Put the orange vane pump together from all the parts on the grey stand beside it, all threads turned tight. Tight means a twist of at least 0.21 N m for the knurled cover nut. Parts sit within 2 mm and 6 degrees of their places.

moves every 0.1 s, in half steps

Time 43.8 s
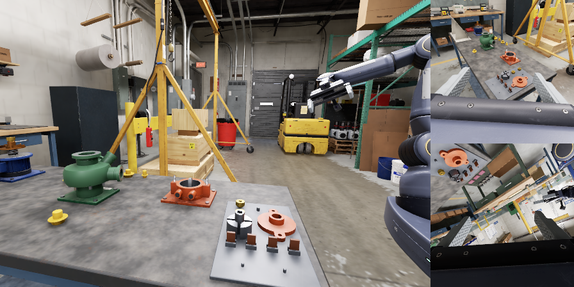C511 R595495419462538416575460448110e680451426 L579488296431524569572507569110e680457302

hold
B501500504
B504499514
B507497528
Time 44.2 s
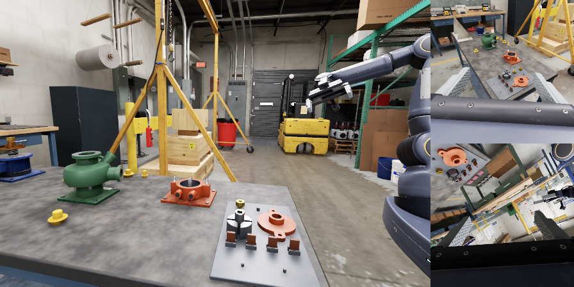C511 R593495418464538415577460450110e678451427 L580488294429524567570507571110e680457303

B511496542
R498500501 B514496554
B517496562
L499500498 B519495569
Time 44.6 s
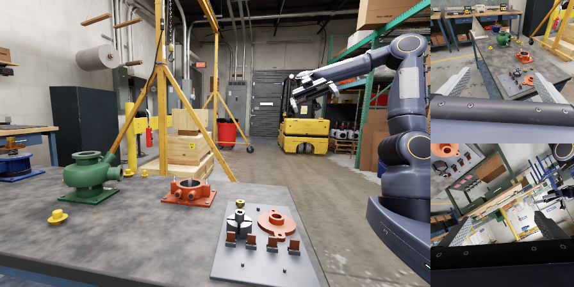C511 R576495407479538410584460464110e660451431 L584488284419524554557507582110e681457308

B519495572
B519495573
B518495570
B517495565
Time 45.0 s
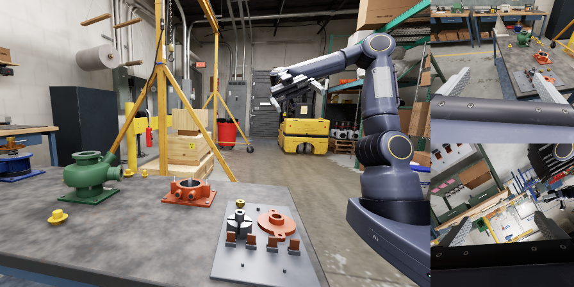C511 R557495391499538407590460483110e635451431 L592488272409524535538507592110e682457317

B515495558
B513496548
B510497537
B506498522
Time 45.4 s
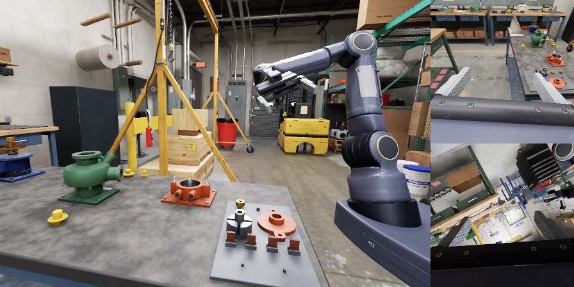C511 R548495378511538408591460495110e618451429 L598488265406524523525507597110e682457322

hold
hold
hold
hold
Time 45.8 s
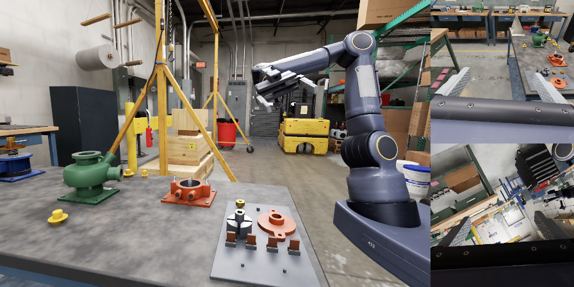C511 R548495378512538408592460495110e616451428 L599488265405524522524507597110e682457323

hold
R495516496513490511460
R490536494527478523460
R483550491539470531460
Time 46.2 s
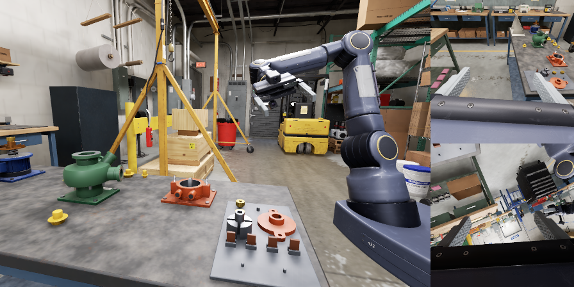C511 R546500377516551416596471501110e613451428 L599488265405524522524507597110e682457323

R482558492544464537500
R478560494545458541460
R475556496543456542460
R471554498539454544468
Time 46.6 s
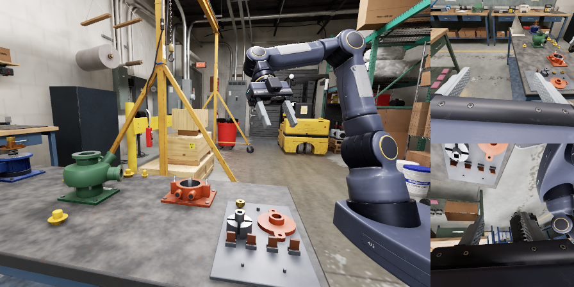C511 R541513376518580443596497526056e606451426 L599488265405524522524507597110e682457323

R472552500537452543500
R469548499535450540500
R467546498532448539500
R463546496530446540500
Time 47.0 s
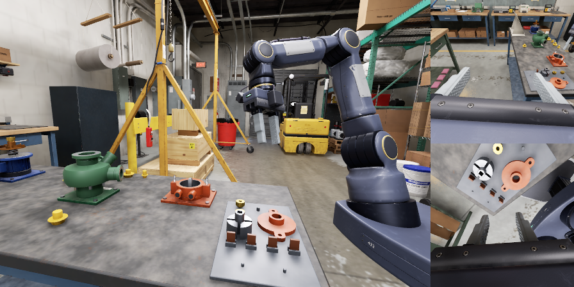C511 R534524376508595471577513562045e600451423 L599488265405524522524507597110e682457323

R465542495529444539500
R464540491527442538500
R462540487527442538500
R463536484525446534500
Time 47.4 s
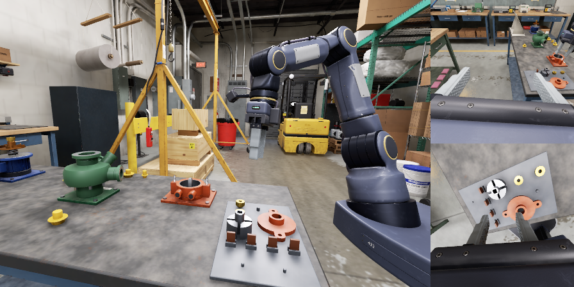C511 R526533373488599490539514591045e596451420 L599488265405524522524507597110e682457323

R467532482521448532500
R472528484517456525500
R478528485514462520500
R481532488513468518500
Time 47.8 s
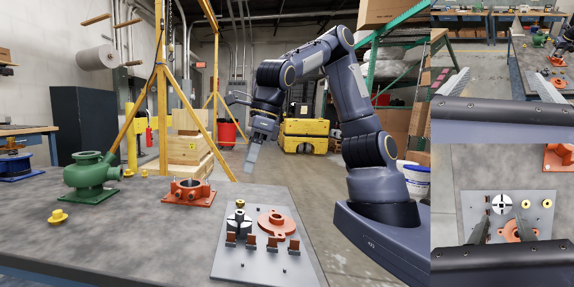C511 R519539370473596496506506600045e592452417 L599488265405524522524507597110e682457323

R482542489512470516500
R486552492508478514500
R493556495505486509500
R498536497
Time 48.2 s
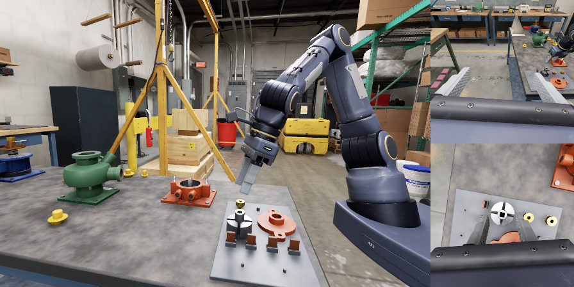C511 R517551368466594497491500600045e587453413 L599488265405524522524507597110e682457323

hold
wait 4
R501498502
hold
hold
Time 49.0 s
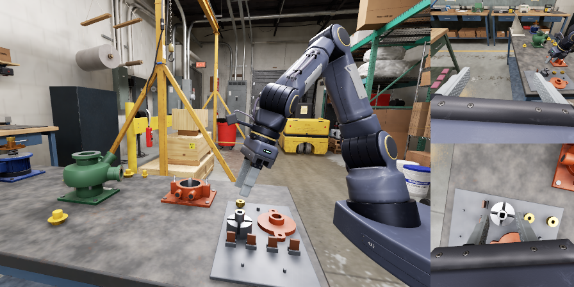C511 R517551368466594497491500600045e586453413 L599488265405524522524507597110e682457323

hold
R502522499
R500548500
R499562498
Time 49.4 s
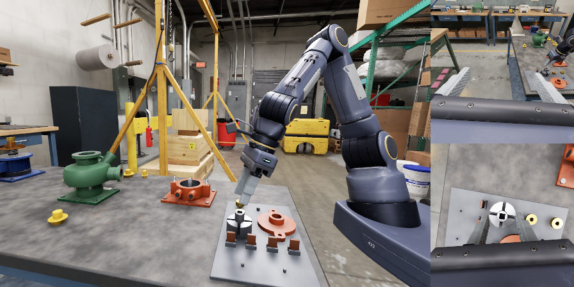C511 R516558368466594497491500600045e583454411 L599488265405524522524507597110e682457323

R499560498
R502550499
R503540501
R501522502
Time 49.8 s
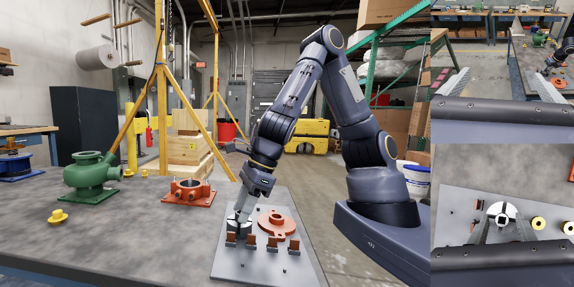C511 R516568368466594497491500600045e577456406 L599488265405524522524507597110e682457323

R500506500
hold
R502498499499500503460
R503498501499500503460
R503498501500500500460
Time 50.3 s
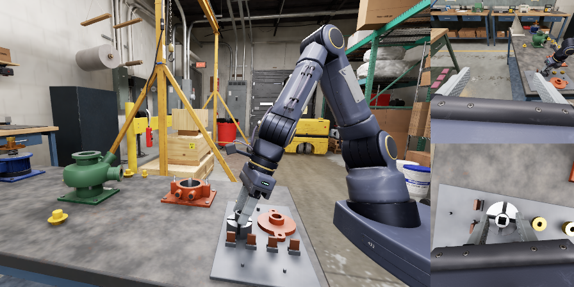C511 R516568367465594497491500600045e577456405 L599488265405524522524507597110e682457323

hold
hold
R500500500500498500464
hold
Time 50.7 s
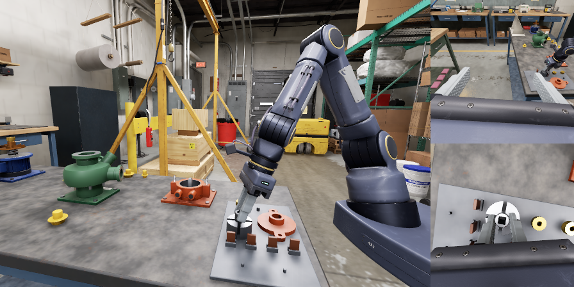C511 R516568367465594497491500600023e577456405 L599488265405524522524507597110e682457323

hold
hold
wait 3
R500468500
R497436506
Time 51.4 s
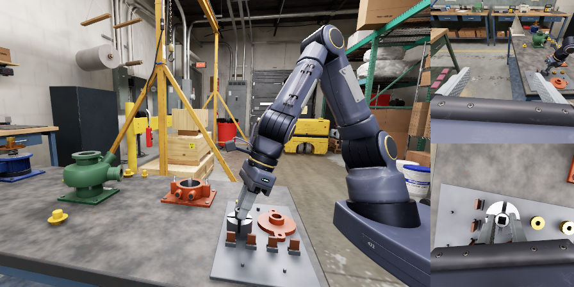C511 R516565368466594497490500600023e578456406 L598488265405524522524507597110e682457323

R481416527498502501500
R465414555
R448434578499502503500
R437456594
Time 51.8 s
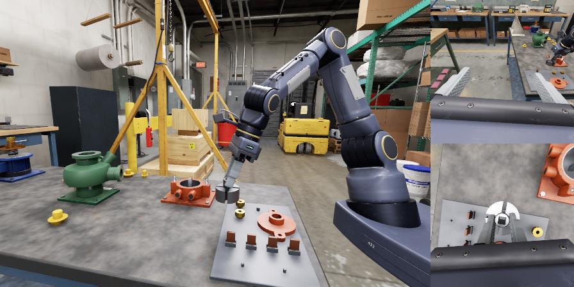C511 R507550381466594497492500600023e585454416 L599488265405524522524507597110e682457323

R433472599501502502500
R433476599501504502500
R434480598
R435484600501502502500
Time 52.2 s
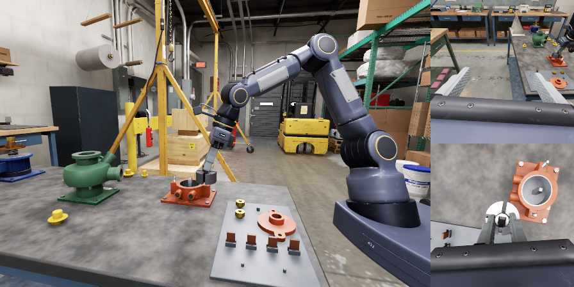C511 R492546402465594497494500600023e582456421 L599488265405524522524507597110e682457323

R434486601
R439492593500502500500
R453506571
R472518544501502502500
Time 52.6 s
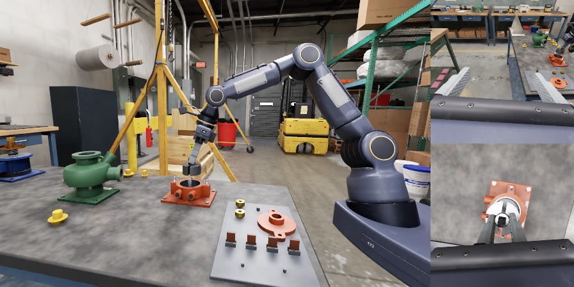C511 R480548420466594498495501600023e574462425 L598488265406524522524507597110e682457323

R489514520
hold
hold
hold
hold
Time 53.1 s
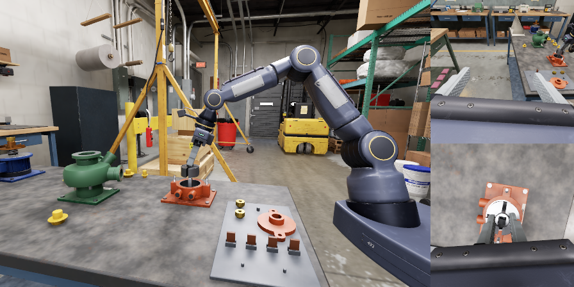C511 R479549422466594498495500600023e572464425 L598488265405524522524507597110e682457323

hold
R503492498
R505492497
hold
R503494498
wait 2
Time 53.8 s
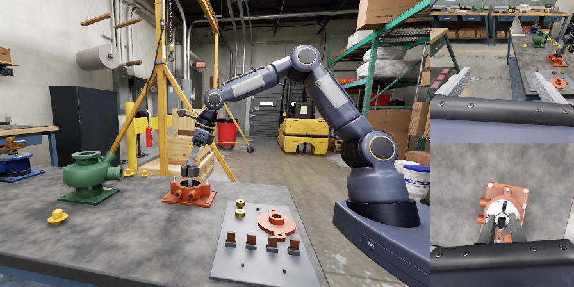C511 R480549421466594498495500600023e572463425 L598488265405524522524507597110e682457323

R503504501501500502500
R504516500501502502500
R504524500
R503526498
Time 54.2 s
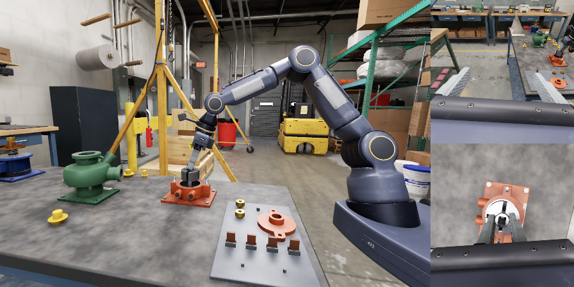C511 R480553421465594499496500600023e571464425 L598488265405524522524507597110e682457323

R502532499
R502538499
R503536501
R504530500
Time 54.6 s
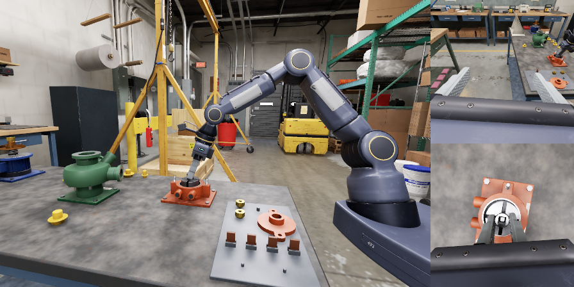C511 R480562421465594499496500600023e567467425 L598488265405524522524507597110e682457323

R504514500
R503500498
hold
R502494499
R502498499500500500513
